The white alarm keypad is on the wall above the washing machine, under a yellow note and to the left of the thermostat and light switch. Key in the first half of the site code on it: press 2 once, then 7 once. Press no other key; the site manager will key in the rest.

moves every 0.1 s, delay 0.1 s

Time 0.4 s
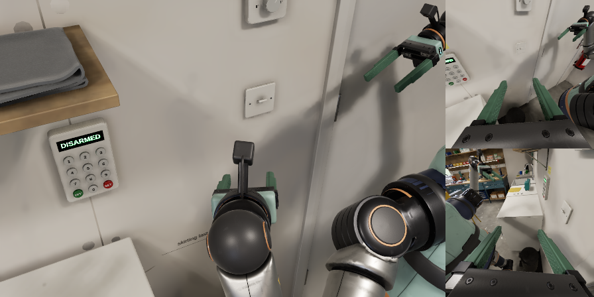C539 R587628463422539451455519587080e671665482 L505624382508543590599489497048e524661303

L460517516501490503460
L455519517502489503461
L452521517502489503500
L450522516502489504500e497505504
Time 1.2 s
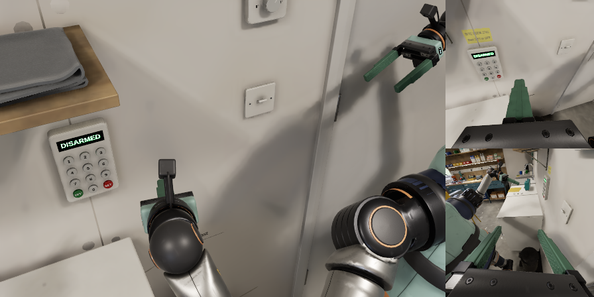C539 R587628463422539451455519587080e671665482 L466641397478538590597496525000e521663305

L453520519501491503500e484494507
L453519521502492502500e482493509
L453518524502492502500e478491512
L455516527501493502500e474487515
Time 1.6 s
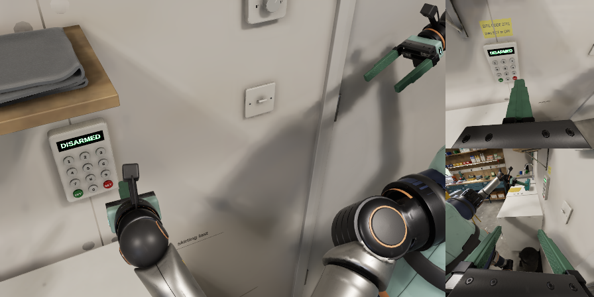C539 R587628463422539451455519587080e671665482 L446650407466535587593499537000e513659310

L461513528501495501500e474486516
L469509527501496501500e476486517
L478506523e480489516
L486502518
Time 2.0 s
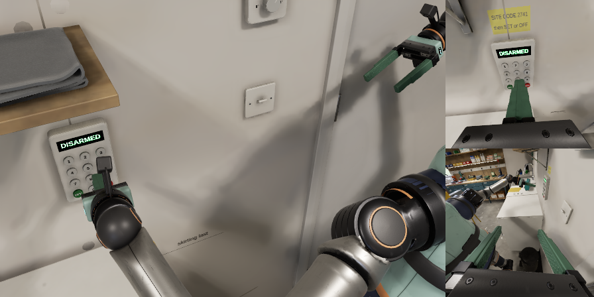C539 R587628463422539451455519587080e671665482 L434654417461534586591500541000e505655315

L492500512
L496500506
L498500502
L499500501
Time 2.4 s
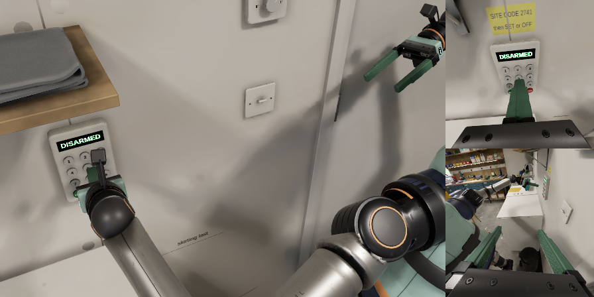C539 R587628463422539451455519587080e671665482 L430655422461534585591500542000e500652319

L500500501
hold
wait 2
L498500504
L495501508
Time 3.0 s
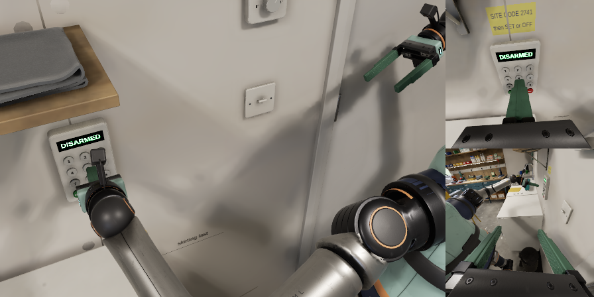C539 R587628463422539451455519587080e671665482 L430655422461534585591500542000e500652319

L493503512
L491503513500499500500
L492501514
L493501512
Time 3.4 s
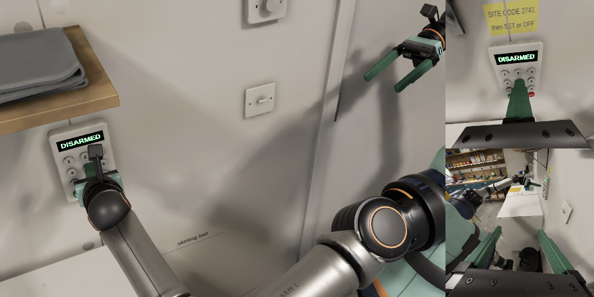C539 R587628463422539451455519587080e671665482 L427655427460534585591500542000e496648323

L494501510
L496501508
L497500506
L498500505
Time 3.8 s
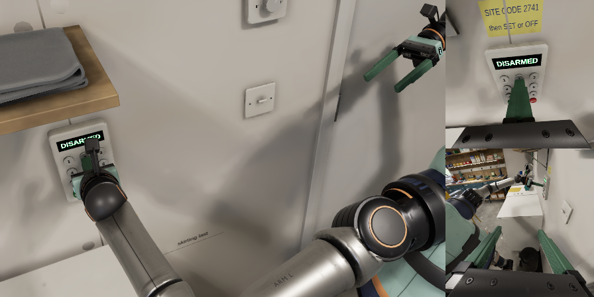C539 R587628463422539451455519587080e671665482 L425656431460534585591500543000e494646326

L498499503
hold
L501499498500500500500
L503499493
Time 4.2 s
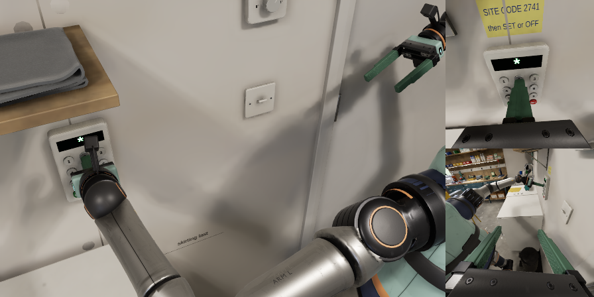C539 R587628463422539451455519587080e671665482 L425656432460534585591500543000e494645326

L505499489
L506500488
L504500492e505508495
hold
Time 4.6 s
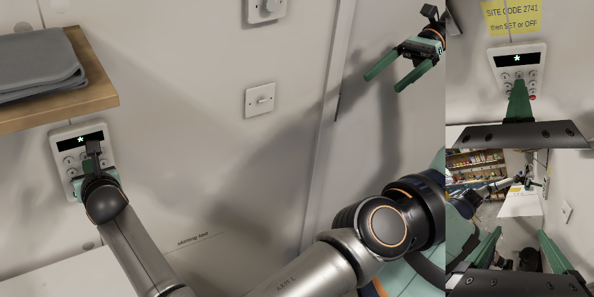C539 R587628463422539451455519587080e671665482 L427655428460534585590500543000e496648323

hold
hold
L498505498
L495510497
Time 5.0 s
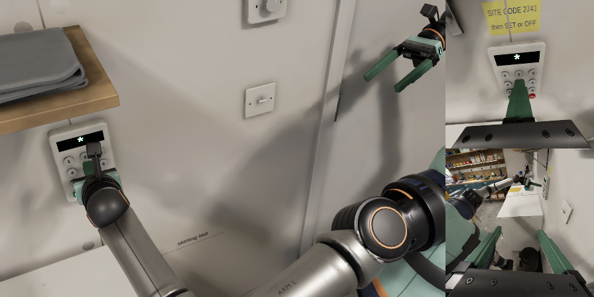C539 R587628463422539451455519587080e671665482 L427656427460534585591500542000e496649323

L491519495500499500500
L489524494
L487527495
L485525497
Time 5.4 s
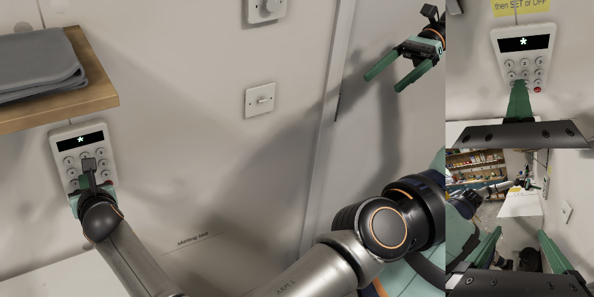C539 R587628463422539451455519587080e671665482 L422666425459534585590500543000e496650323

L487519501
L491512504
L494505506
L496502507
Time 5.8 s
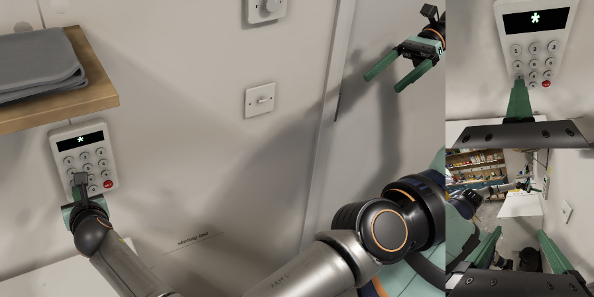C539 R587628463422539451455519587080e671665482 L418671426460534585590500543000e494649326

L497500506
L497501505e496490504
hold
L499500501499499499500
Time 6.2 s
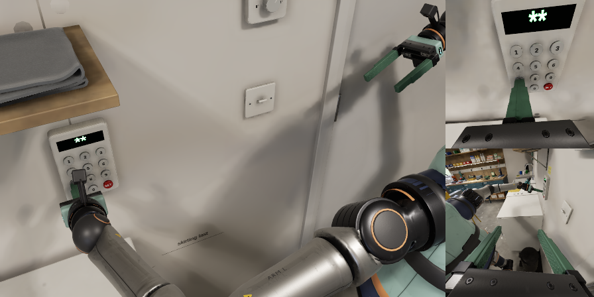C539 R587628463422539451455519587080e671665482 L417671428460534585590500543000e493647328

L501500498
L504500492500500500500
L506500489
L506500489
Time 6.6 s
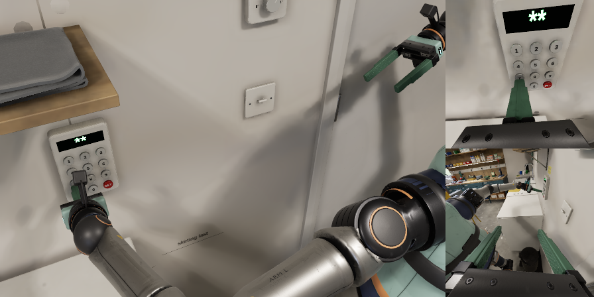C539 R587628463422539451455519587080e671665482 L418672426459534585590500544000e494647327

L504500492
hold
hold
hold
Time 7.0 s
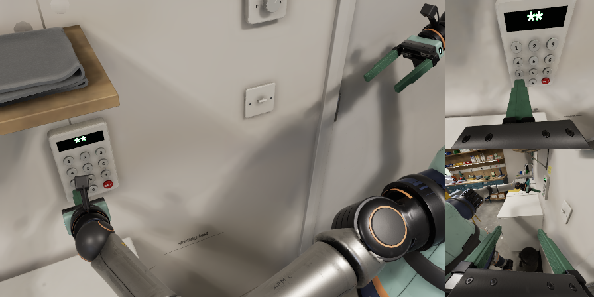C539 R587628463422539451455519587080e671665482 L419672423459534585590500543000e496648324

L503497494500500500540
L507494487500500500540
L511489479500500500540
L513485474500500500540
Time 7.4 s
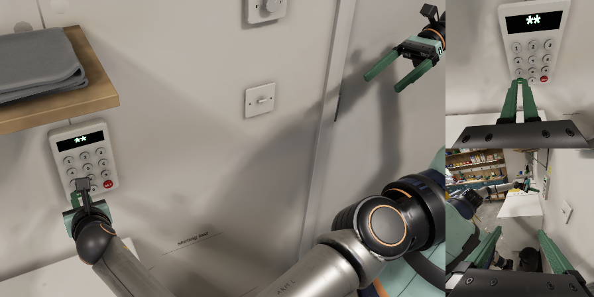C539 R587628463422539451455519587080e671665482 L421670420459534585590500544014e498649321

L515480470500500500540
L516476469500500500540e521509482
L515476471500500500540
L513477474500500500535
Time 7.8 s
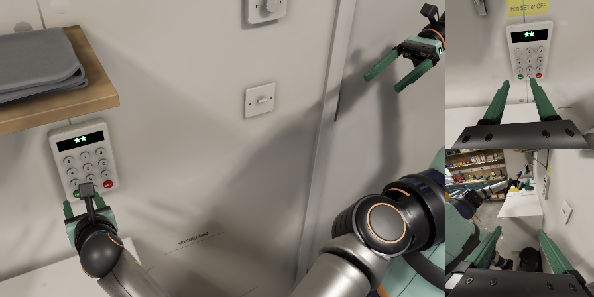C539 R587628463422539451455519587080e671665482 L428660406459534584590500544050e506652313

L510482479
L508485484
L506489490
L503493493
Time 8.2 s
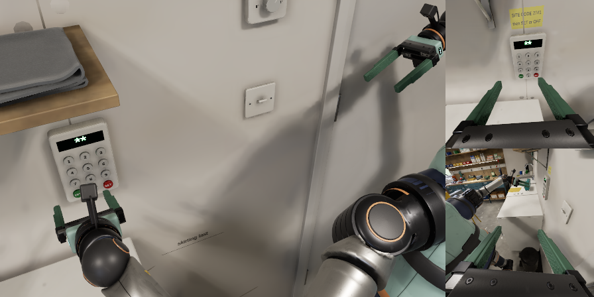C539 R587628463422539451455519587080e671665481 L432653398459535584590500544080e512653308

L501497497
L500499499
hold
hold
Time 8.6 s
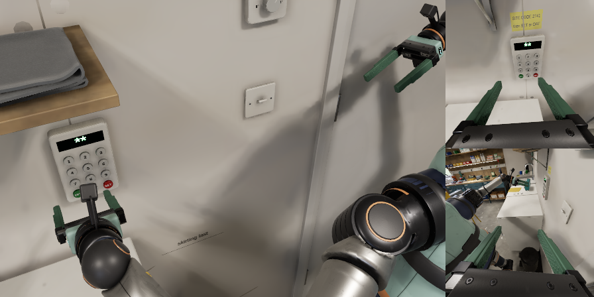C539 R587628463422539451455519587080e671665481 L432652396459535584590500544080e513653307

hold
hold
hold
hold
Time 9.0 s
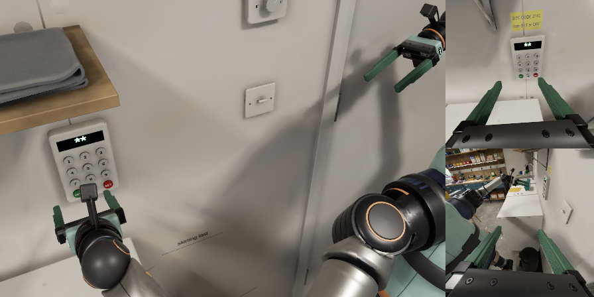C539 R587628463422539451455519587080e671665481 L432652396459535584590500544080e513653307

hold
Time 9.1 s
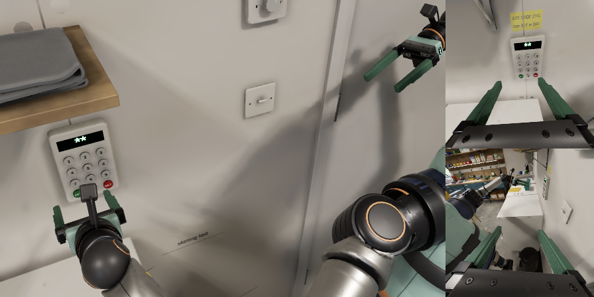C539 R587628463422539451455519587080e671665481 L432652396459535584590500544080e513653307

hold
hold
hold
hold
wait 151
done
